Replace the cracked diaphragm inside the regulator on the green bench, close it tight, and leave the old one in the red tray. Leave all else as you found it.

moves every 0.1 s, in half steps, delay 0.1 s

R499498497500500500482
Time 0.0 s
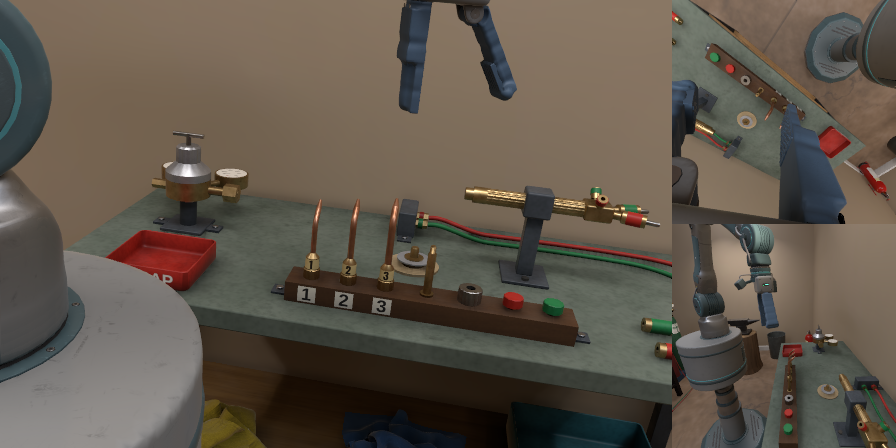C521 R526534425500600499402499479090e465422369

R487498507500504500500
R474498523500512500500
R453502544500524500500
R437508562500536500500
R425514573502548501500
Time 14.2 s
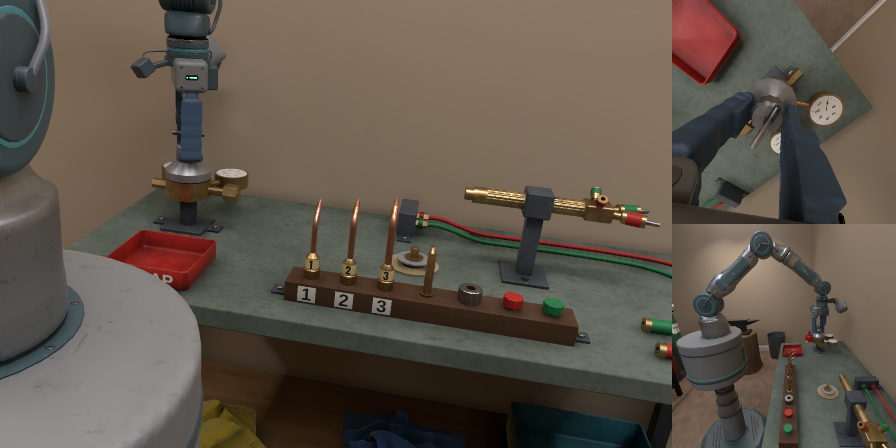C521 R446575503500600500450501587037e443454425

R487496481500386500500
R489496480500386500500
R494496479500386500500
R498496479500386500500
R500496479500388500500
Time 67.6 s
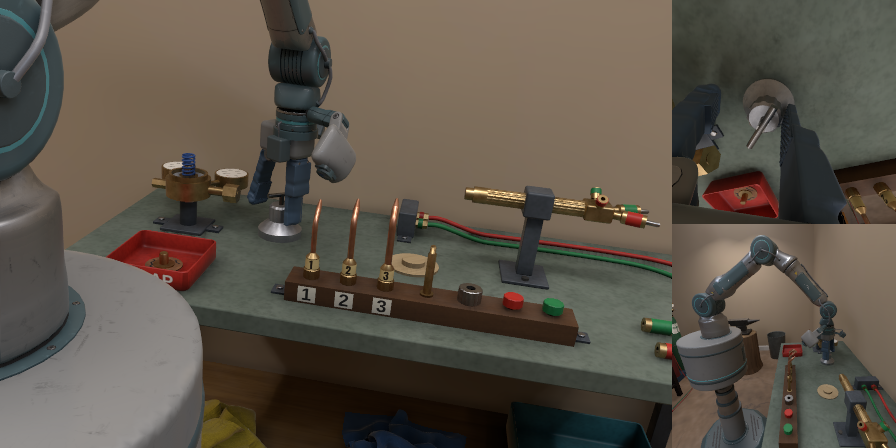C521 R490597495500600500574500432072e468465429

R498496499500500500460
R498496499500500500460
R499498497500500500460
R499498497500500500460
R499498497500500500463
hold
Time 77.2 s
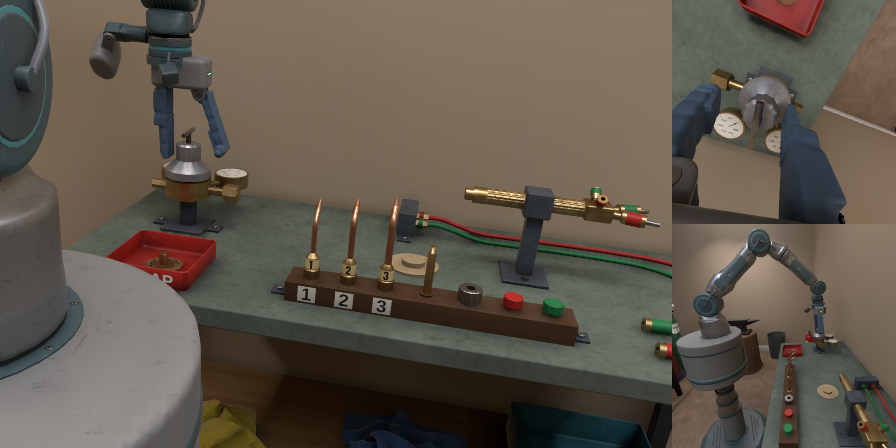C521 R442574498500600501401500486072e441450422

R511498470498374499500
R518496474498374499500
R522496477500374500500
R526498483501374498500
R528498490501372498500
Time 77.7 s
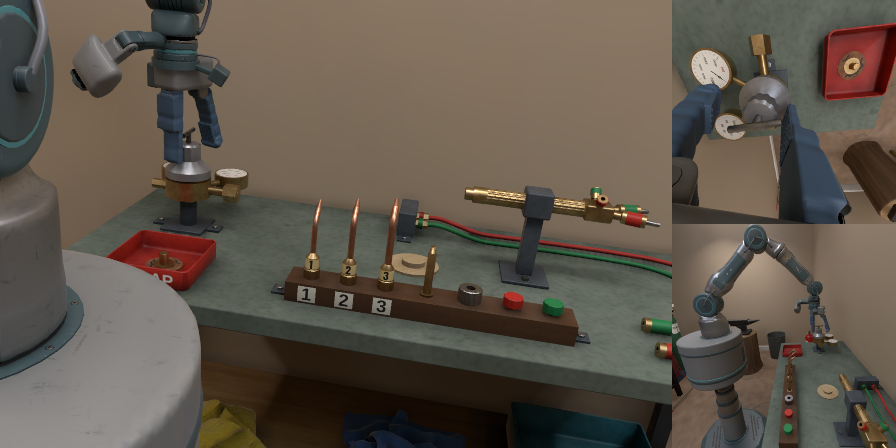C521 R446574493500600501468500405072e444447419

R530498497499372497500
R530496503499374497500
R526496510501374498500
R517496518501376498500
R509498519501390498500
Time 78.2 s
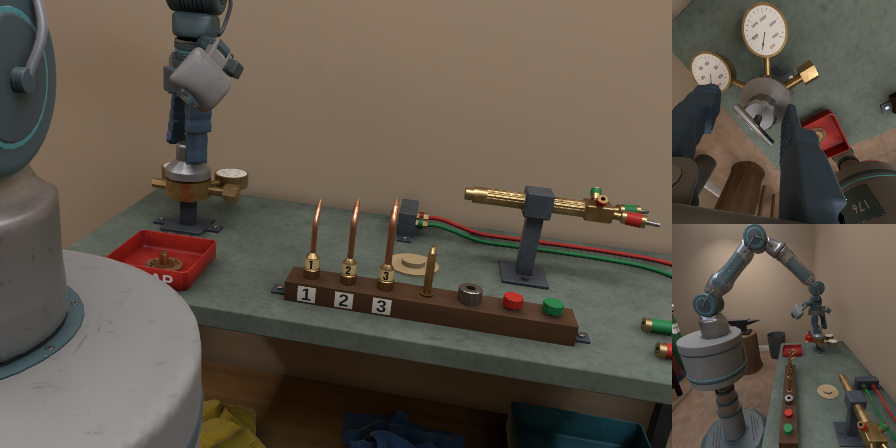C521 R453574494499600500562501422072e447448420

R500498519501412498500
R496498511501444498500
R497496503501474498500
hold
hold
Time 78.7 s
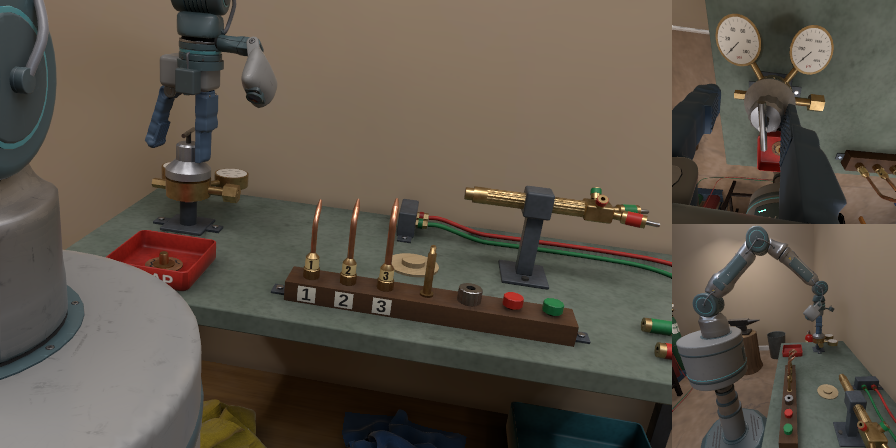C521 R453574498500600500594500467072e447450422

hold
R498498499500502500460
R498498499500500500460
R499498497500500500460
R499498497500500500460
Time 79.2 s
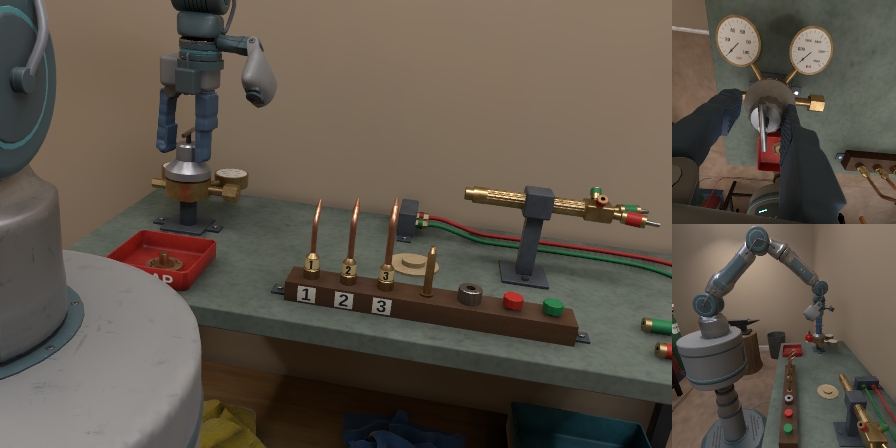C521 R453574498500600500594500466037e447451422

R501496496500500500463
hold
R499496496500504500500
R498496493500524500500
R495498490500548500500
R492498487500576500500
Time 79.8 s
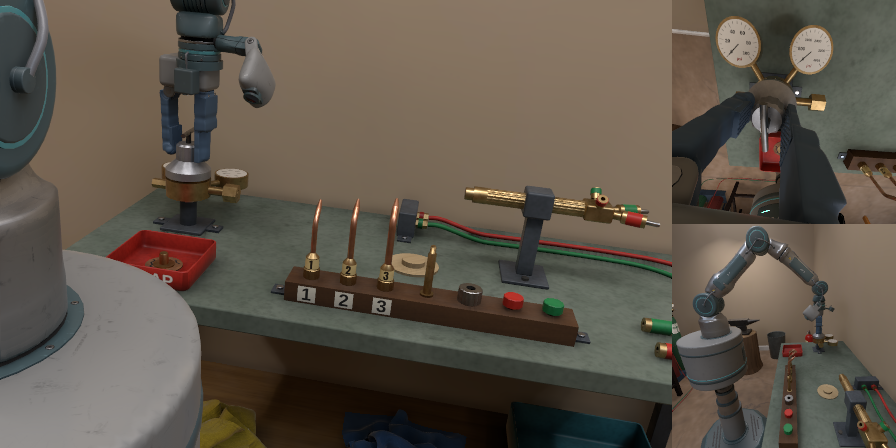C521 R453574497500600500590500456037e447450422

R488498486500598500500
R483498486499610502500
R482498490501614503500
R481498494501614503500
R480498498501616503500
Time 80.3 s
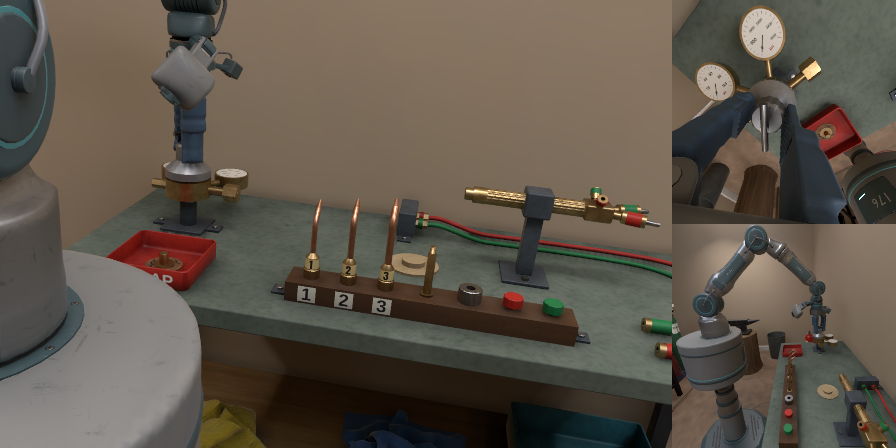C521 R450574495501600500533500405037e445449421

R480498502501616503500
R482498505501614503500
R482498509501614503500
R484498512501616503500
R487498515503616503500
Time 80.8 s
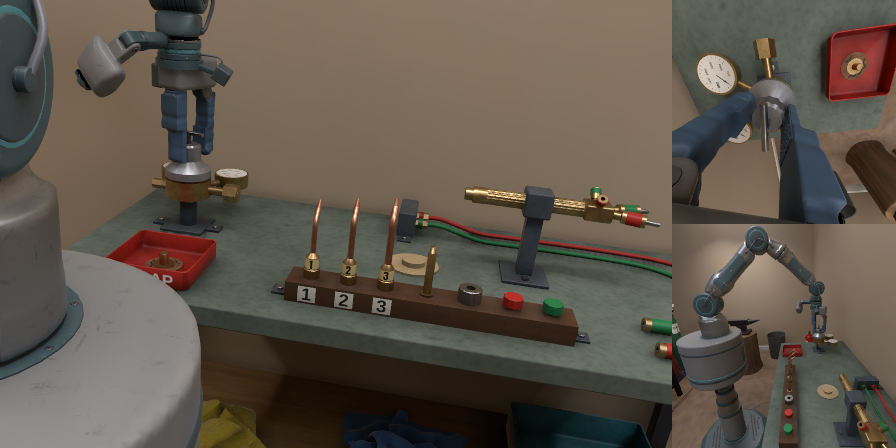C521 R446574496501600499437500422037e443449421

R491498516504614501500
R495498517504614501500
R498498518502614501500
R503496518502614501500
R506496514502608501500
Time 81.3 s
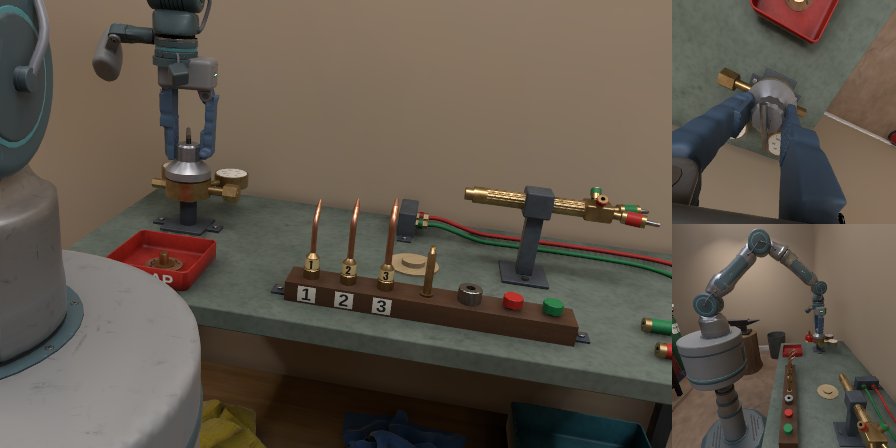C521 R444575500500600499401500512037e442452424

R507496511502586501500
R506496506502562501500
R503496503502534501500
hold
hold
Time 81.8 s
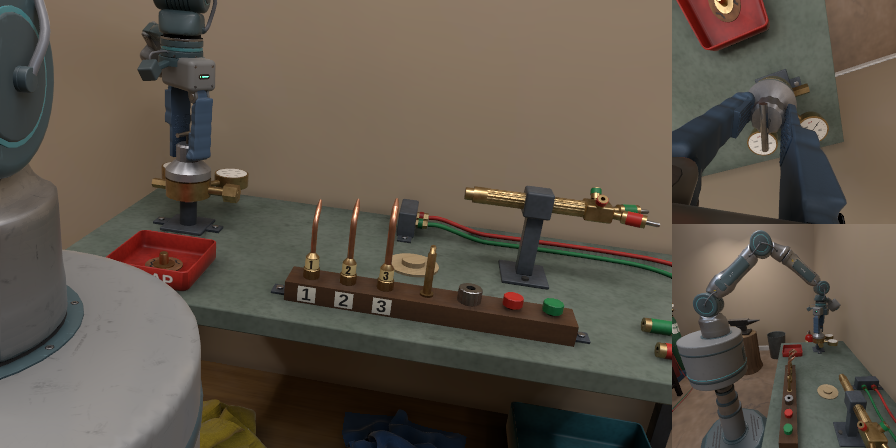C521 R445575503500600499430501572037e443454425

hold
R501496498502500501535
hold
hold
hold
hold
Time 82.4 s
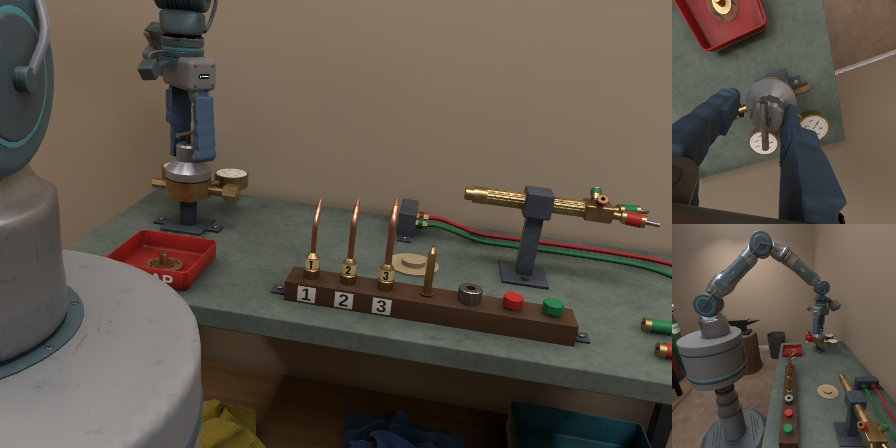C521 R445574503500600500430500572066e443453425

hold
R495498496501486498500
R489498496501464498500
R483498493500436500500
R481498488500410500500
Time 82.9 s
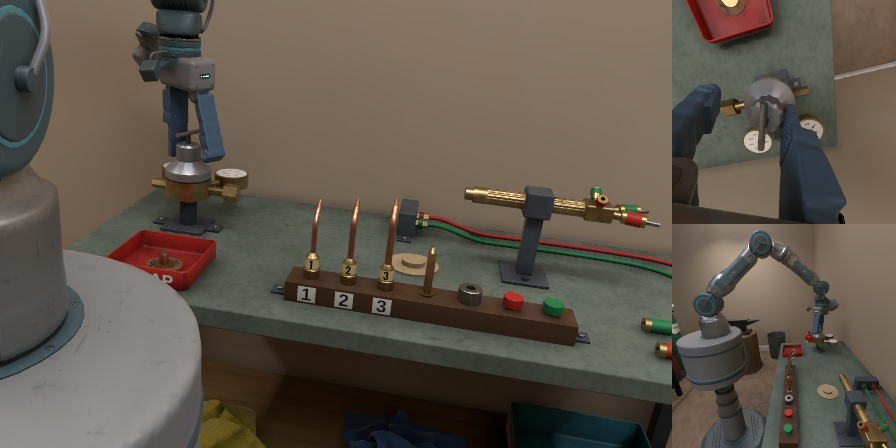C521 R444575503500600500420500560072e443453425

R483498480500392500500
R489496474500384500500
R499496470500382500500
R508496469500384500500
R513498473500384500500
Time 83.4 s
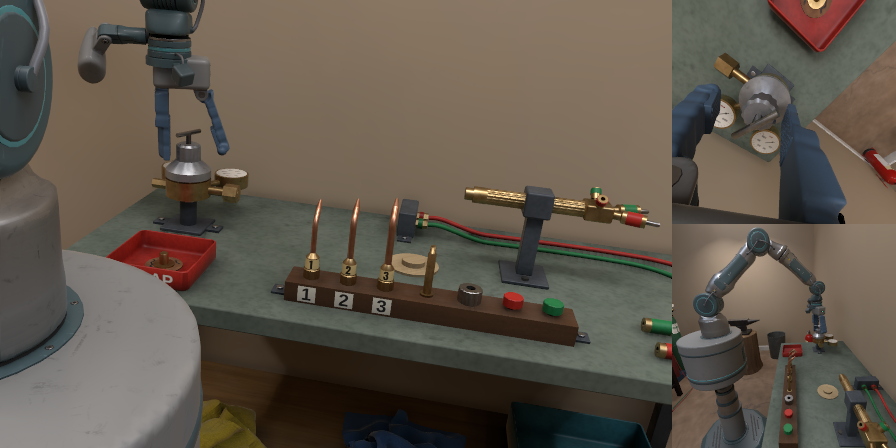C521 R442574497500600500405500469072e441450422

R516498476500382500500
R521498479501382498500
R526498485501382498500
R528498490499384497500
R526498496499384497500
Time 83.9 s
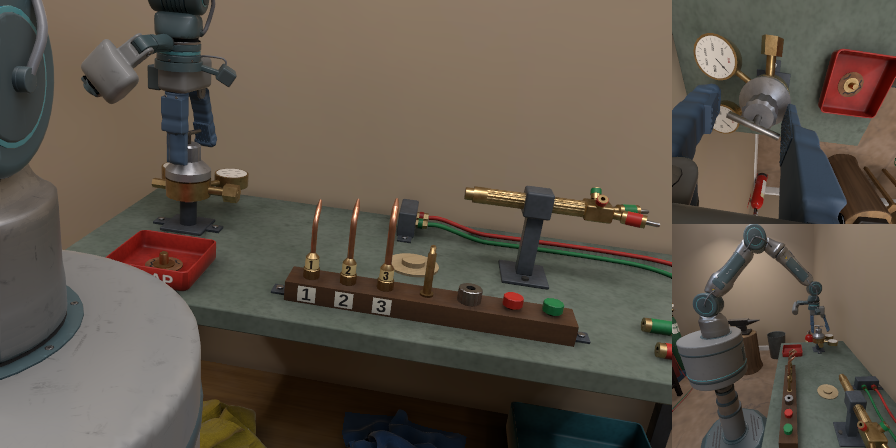C521 R447575493500600501478501402072e444447419

R527496502499382497500
R525496508501382498500
R521496513501384498500
R513498519501386498500
R504498520501400498500
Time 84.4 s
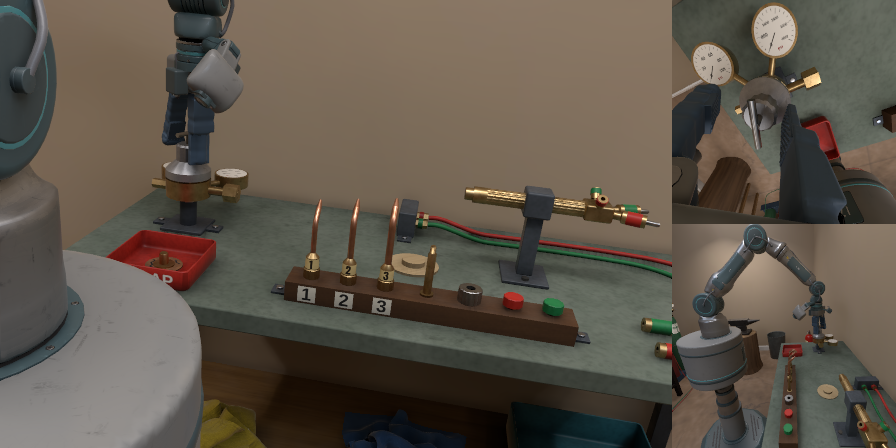C521 R453574495500600500578500438072e447449421

R497498516501422498500
R495496509501450498500
R497496503500478500500
R498498499500494500500
hold
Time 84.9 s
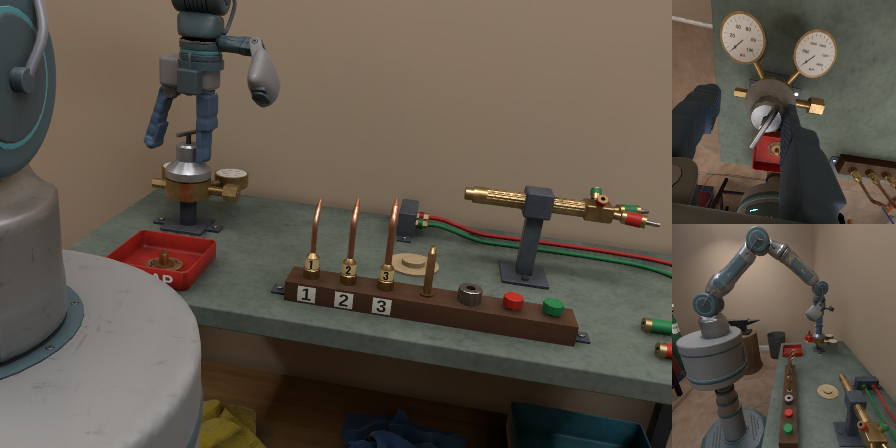C521 R453574498500600500596500473072e447451422

hold
R499496497500502500460
R499496497500502500460
R499498497502500501460
R499498497502500501460
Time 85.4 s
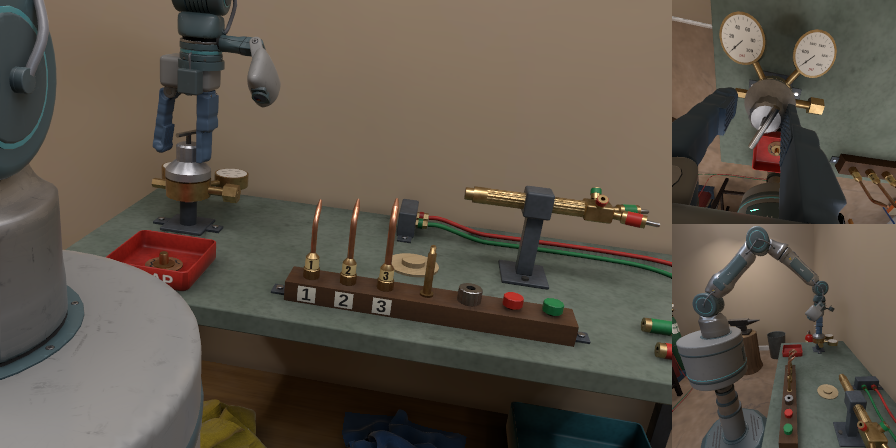C521 R453575498500600500596500473037e447451423

R501496496500500500463
hold
R501496496500504500500
R498496493500524500500
R495496490500550500500
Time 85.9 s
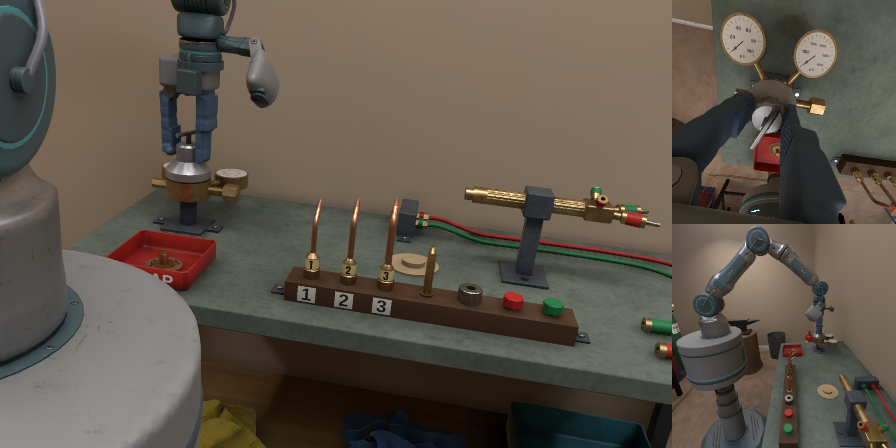C521 R453575498500600500596500471037e447451422

R492498487500580500500
R488498484500602500500
R484498485499614502500
R481498488499618502500
R480498492499620502500
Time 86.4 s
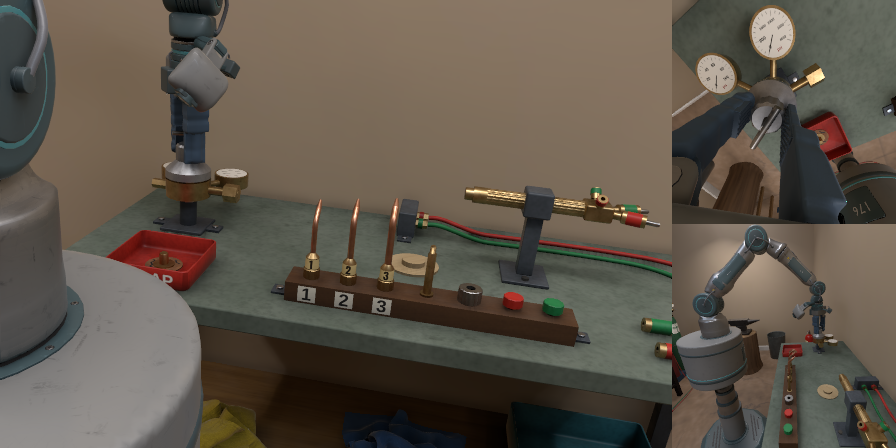C521 R451575495501600500546500411037e446449421

R478498495501620503500
R479498500501620503500
R480498504501618503500
R482498509501618503500
R484498512503618503500
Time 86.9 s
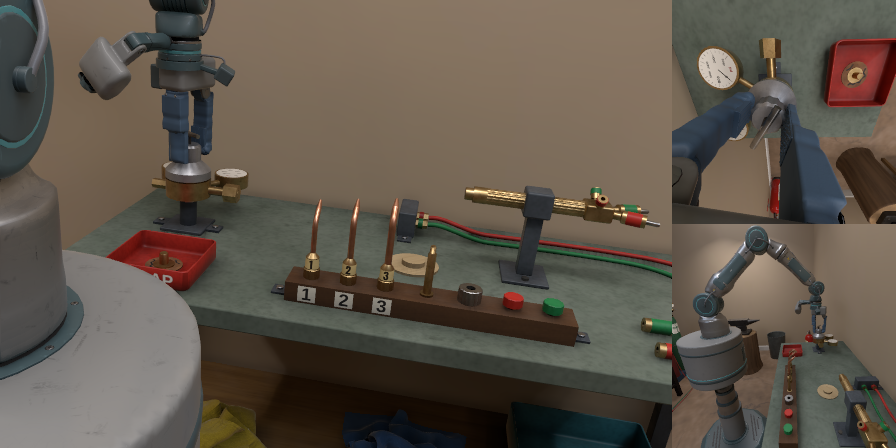C521 R446575495501600499446500416037e443449421

R487498515503620503500
R491498516503620503500
R497496518504620501500
R500496519504618501500
R503496518504618501500
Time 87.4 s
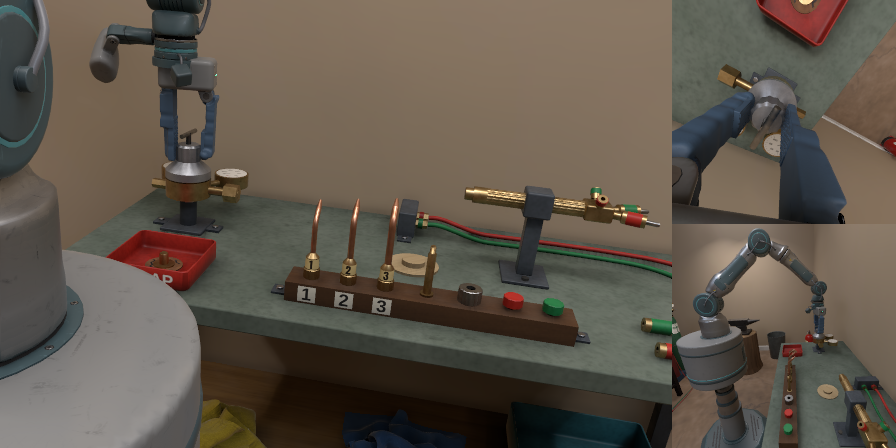C521 R444575499500600499400500506037e442451423

R507496517504620501500
R512496514502620501500
R515496511502620501500
R517496507502618501500
R518496503502618501500
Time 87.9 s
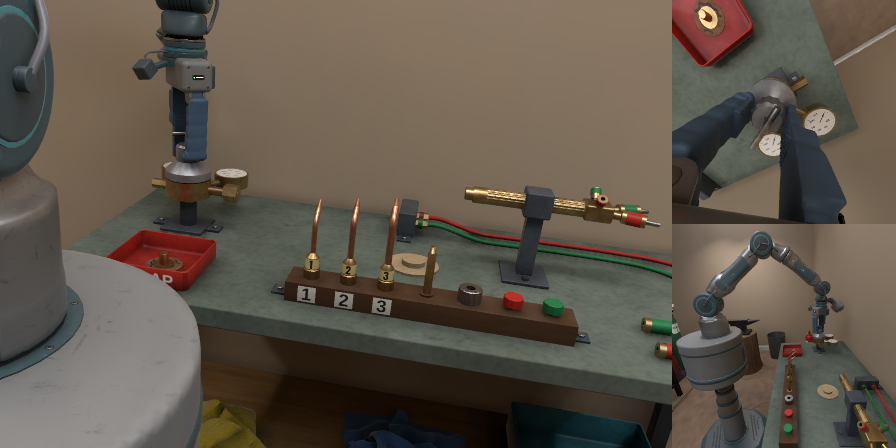C521 R446575503500600499455501589037e444454426

R519496500502620501500
R520496496502620501500
R518496491502620501500
R517496486501618498500
R514496483501616498500
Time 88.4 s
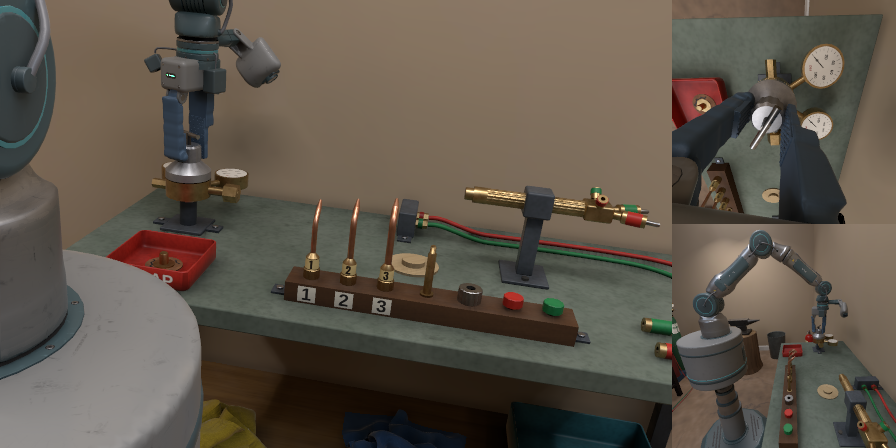C521 R451575503499600500563500577037e446454425

R510498482500612500500
R507498483500592500500
R502498486498566499500
R501498490498536499500
hold
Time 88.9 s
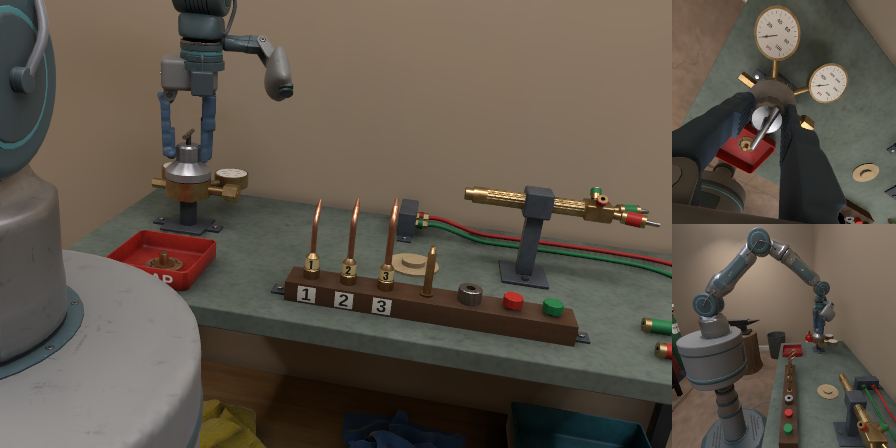C521 R453575500500600501598500519037e447452424

hold
hold
R499496496498498499535
hold
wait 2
R498498499
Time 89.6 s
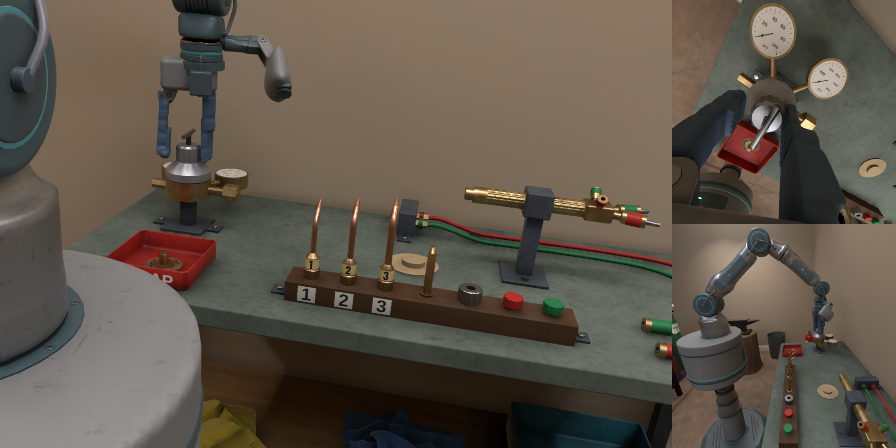C521 R453575500500600500599500517058e447452424

hold
R499498502500486500500
R504496508500460500500
R504496514500428500500
R500498521500400500500
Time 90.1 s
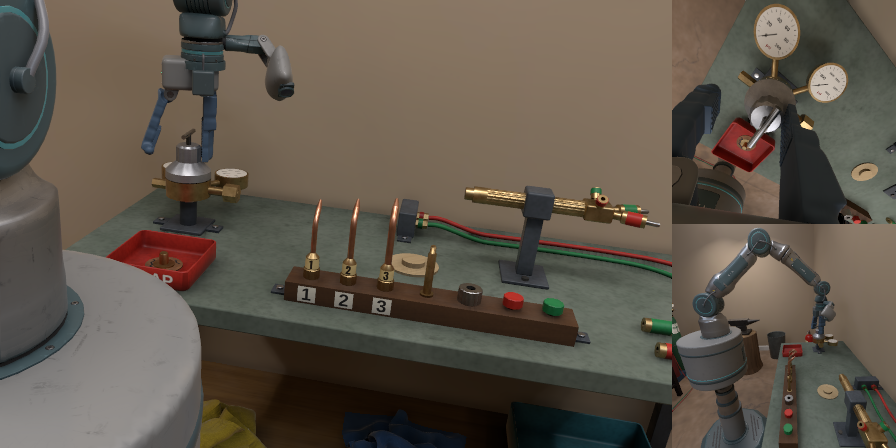C521 R453575501500600500596500529072e447453424

R489498522503382499500
R478498518503376499500
R470496509503374499500
R467498504500374500500
R469496499500374500500
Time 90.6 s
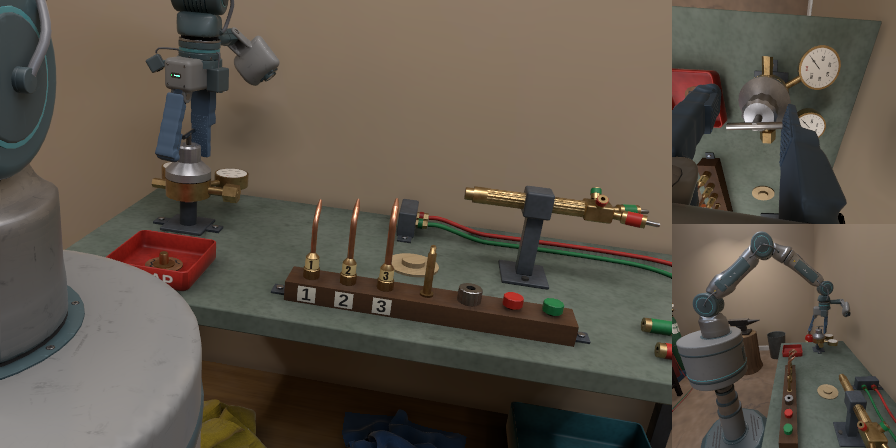C521 R450575506500600500518500598072e445456427

R471498493500374500500
R471496485502372501500
R475498478502372501500
R479496473500374500500
R484496470500374500500
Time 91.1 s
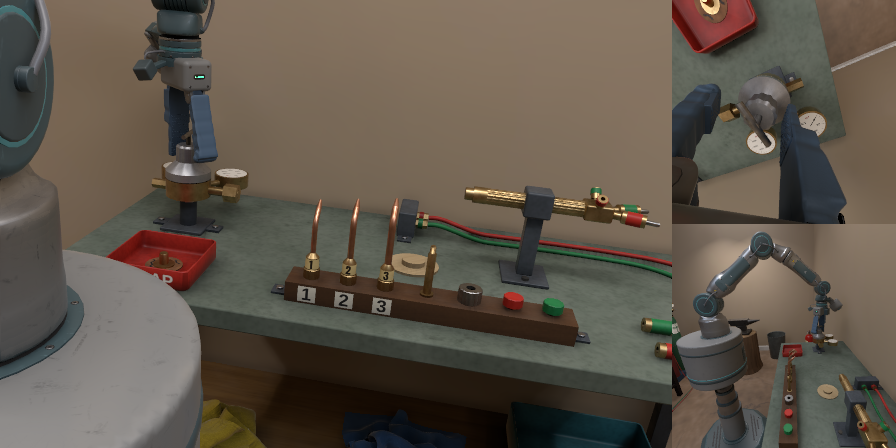C521 R443575503500600500420500559072e442453425

R491498470500374500500
R499498468500374500500
R506498468501374498500
R511498470501374498500
R517498472499374497500
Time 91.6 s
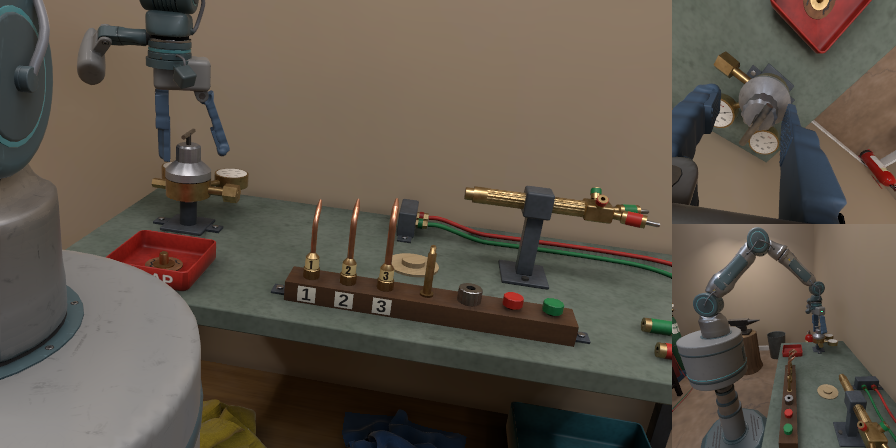C521 R442575497500600501406500465072e442450422

R524496478498374499500
R526498483498374499500
R528498490498374499500
R530498497501374498500
R530496503501372498500
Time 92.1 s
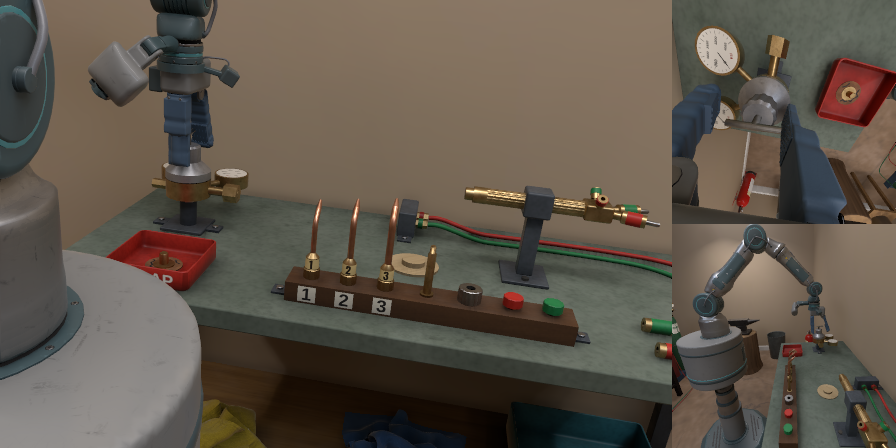C521 R448575492499600500500500400072e445448420

R526496510501374498500
R517496518501376498500
R508498521501390498500
R501498517501412498500
R496498511501444498500
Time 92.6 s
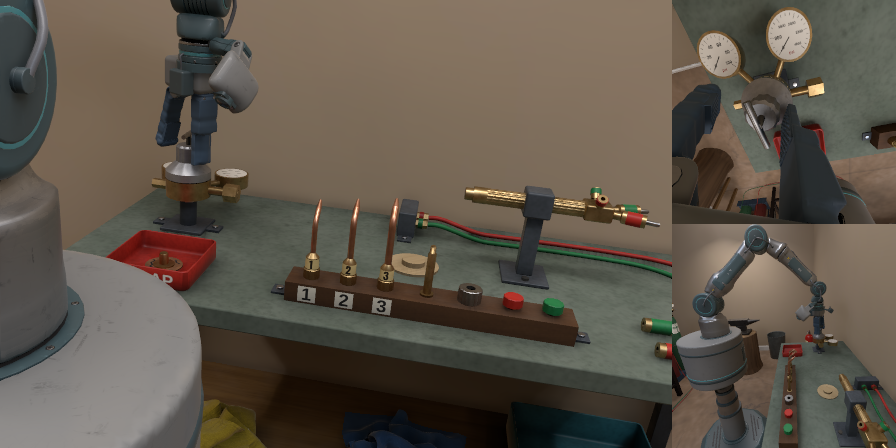C521 R453575496499600500582500443072e447450422

R497498503501474498500
hold
R499496497
hold
R499496497502500501460
R499498497502500501460
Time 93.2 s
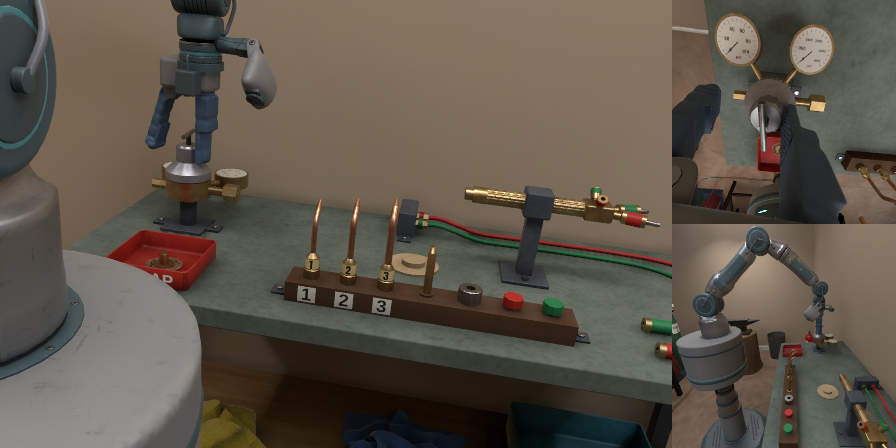C521 R453575498500600500594500466072e447451423

R499498497500500500460
R499498497500502500460
R499496497500500500462
hold
R501496496500500500500
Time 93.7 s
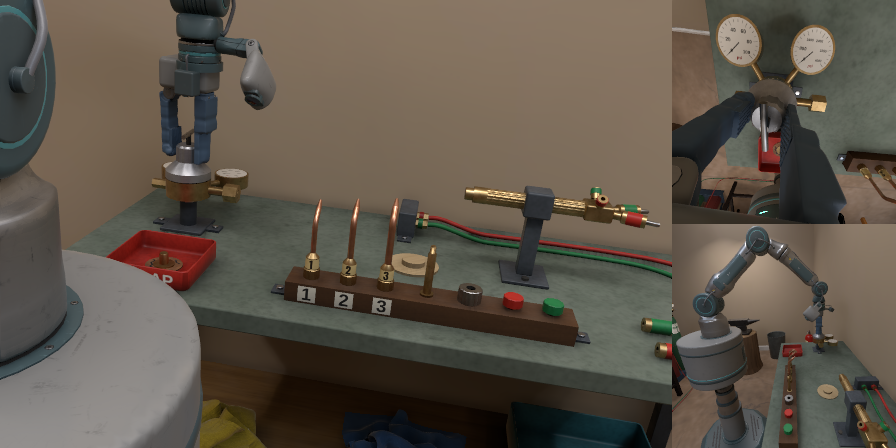C521 R453575498500600500594500466037e447451422

hold
R501496496500504500500
R498496493500526500500
R495496490500554500500
R490496486500586500500
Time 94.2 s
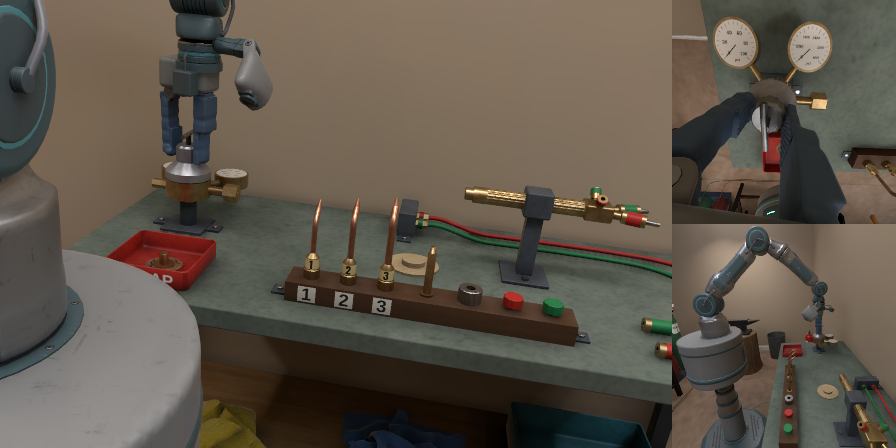C521 R453575497500600500590500455037e447450422

R486496485500610500500
R483496488499622502500
R480496492499624502500
R480496496501624503500
R479496500501626503500
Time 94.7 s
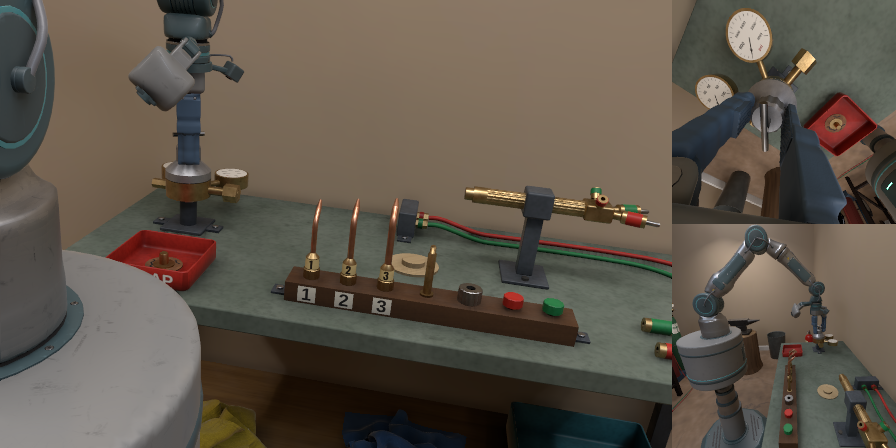C521 R449575495501600500502500400037e445449421

R480496504501626503500
R481496507501626503500
R484496512503624503500
R487496515503624503500
R491496516503626503500
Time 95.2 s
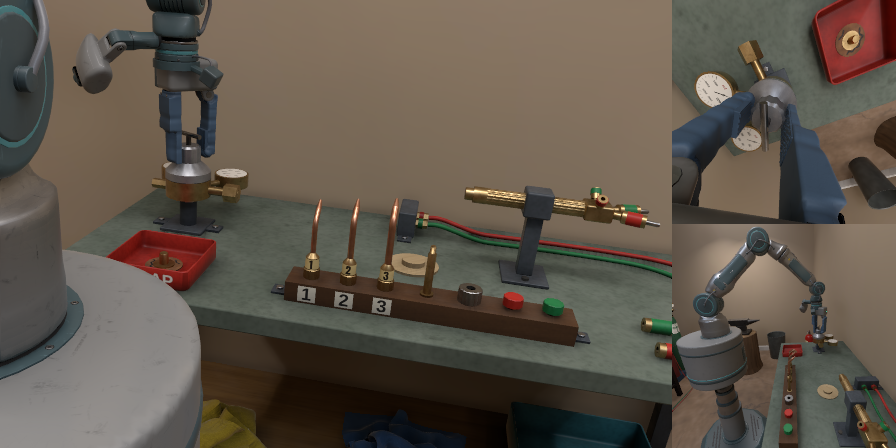C521 R445575497501600499417500444037e443450422

R495496517504626501500
R501496517504624501500
R505496516502624501500
R508496515502626501500
R513496512502626501500
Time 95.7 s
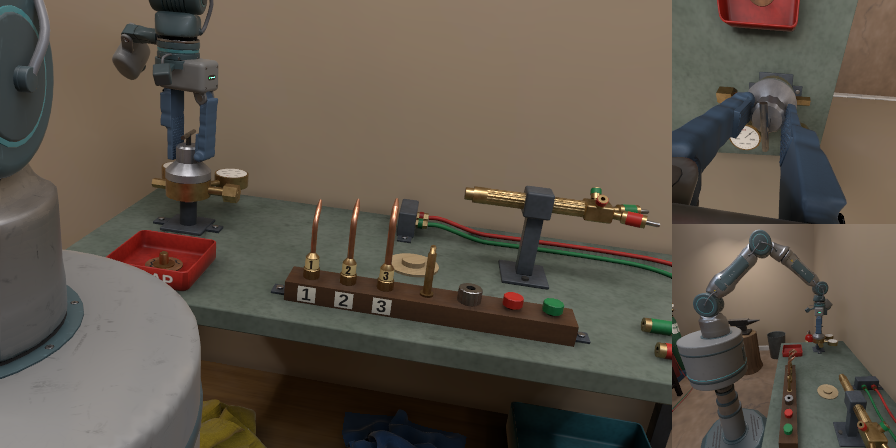C521 R445575502500600499418501557037e443453425

R516496509502626501500
R517496505502624501500
R518496502502618501500
R515496498502608501500
R512496495502584501500
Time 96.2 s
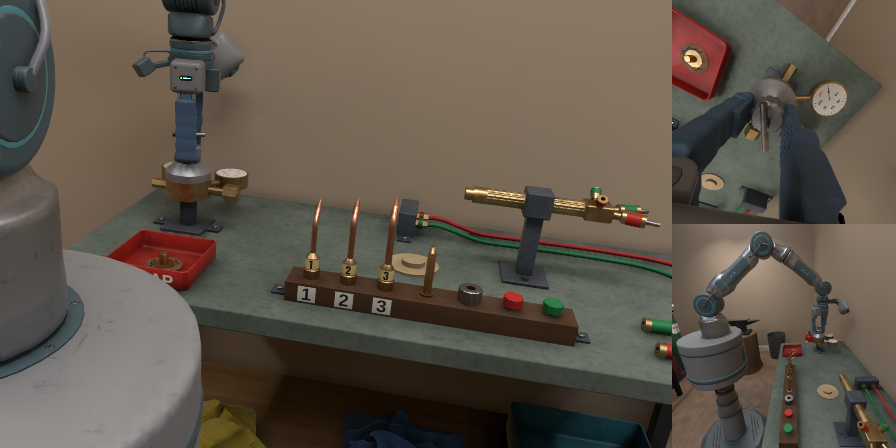C521 R449575504500600499509501600037e445455426

R508496496502560501500
R506496495503544499500
R506496495501540498500
R504496495501538498500
R504496495500534500500
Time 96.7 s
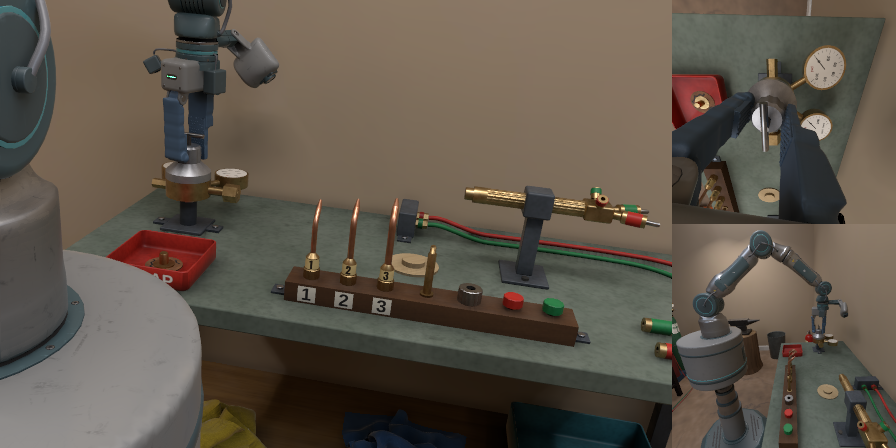C521 R451575503500600500548500587037e446454426

R502496494500522500500
R502496494500512500500
hold
hold
R499496496501504498534
hold
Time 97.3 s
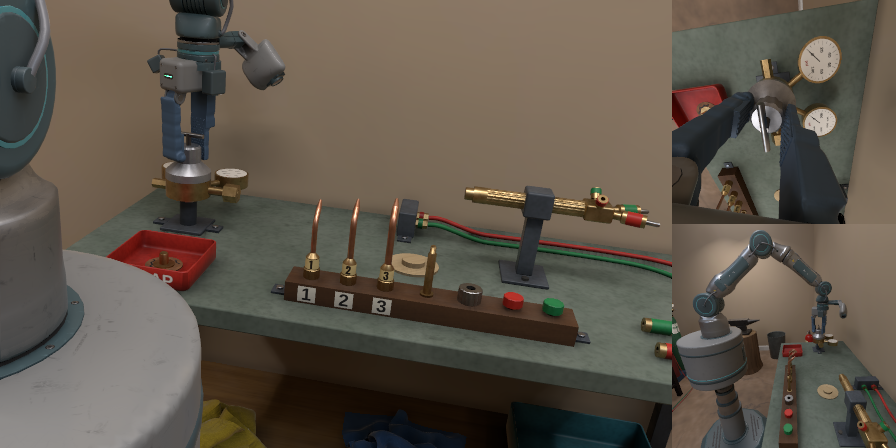C521 R451575503500600500556500583038e446454425

hold
hold
hold
hold
R500488500
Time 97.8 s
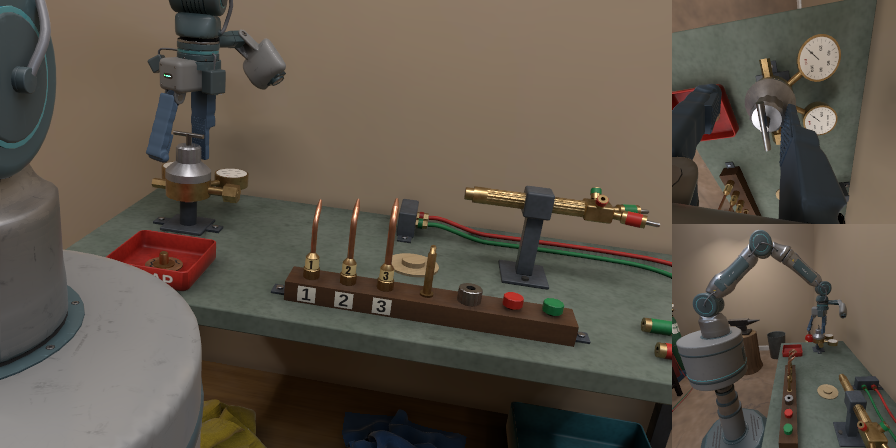C521 R451575503500600500557500582072e446454425

R505468504
R505446506501500503500
R502428501505500506500
R494428486513500512500
R488438465526500523500
